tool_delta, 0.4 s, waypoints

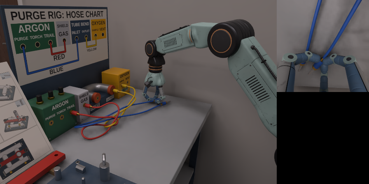R 82 412 935, 1 100 0, -58 1 82, 6, tips 0 -15 131, 3 6 131, -8 8 131. Base. Camera 419, 1 36 93, 100 -2 0

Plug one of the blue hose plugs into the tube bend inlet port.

R519495433499500477496t500517490i482486481m516487483 B500500500
